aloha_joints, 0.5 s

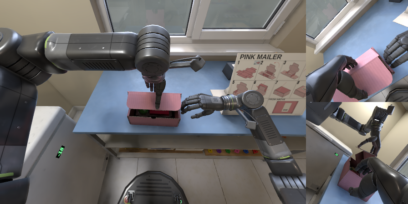R joints 28 42 -10 108 114 -77 -59, 410 -150 87, 2 62 -79, 2 79 62, 54, tips 15 13 125, 21 81 125, 4 81 125, -13 81 122, -27 83 110. L joints 113 19 -86 112 79 -93 90, 427 -9 178, -18 1 -98, -98 3 18, 85, tips 15 3 124, 21 -97 125, 4 -97 125, -12 -97 122, -28 -98 106. Torso joints 196. Base. Head 2 43. Camera 146 1 494, 63 2 -78, 3 -100 -1
[1.970, 0.333, -1.506, 1.949, 1.381, -1.630, 1.577, 0.88, 0.015, 0.003, 0.124, 0.021, -0.097, 0.125, 0.004, -0.097, 0.125, -0.012, -0.097, 0.122, -0.028, -0.098, 0.106, 0.480, 0.727, -0.175, 1.881, 1.997, -1.338, -1.038, 0.56, 0.015, 0.013, 0.125, 0.021, 0.081, 0.125, 0.004, 0.081, 0.125, -0.013, 0.081, 0.122, -0.027, 0.083, 0.110, 0.196, 0.000, 0.000, 0.000, 0.028, 0.746]

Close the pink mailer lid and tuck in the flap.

[1.969, 0.333, -1.507, 1.947, 1.381, -1.629, 1.574, 0.87, 0.015, 0.003, 0.124, 0.021, -0.096, 0.125, 0.004, -0.097, 0.125, -0.012, -0.097, 0.122, -0.028, -0.097, 0.106, 0.452, 0.698, -0.198, 1.857, 1.965, -1.327, -1.086, 0.54, 0.015, 0.013, 0.125, 0.021, 0.080, 0.125, 0.004, 0.081, 0.125, -0.013, 0.081, 0.122, -0.027, 0.083, 0.110, 0.196, 0.000, 0.000, 0.000, 0.028, 0.746]
